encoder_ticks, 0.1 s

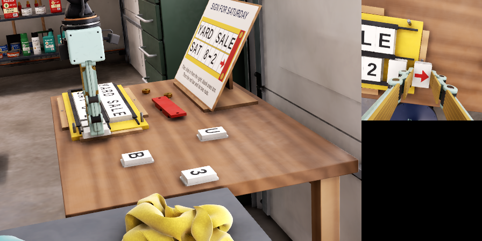R joints -1 40 121 0 19 1, 675 8 45, 0 0 -100, 0 -100 0, 43. Torso joints 69. Camera 587 -1341 456, 21 93 -30, 96 -25 -9
2039,2504,3429,2043,2259,2063,43,69

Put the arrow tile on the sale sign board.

2022,2507,3429,2040,2256,2083,34,69
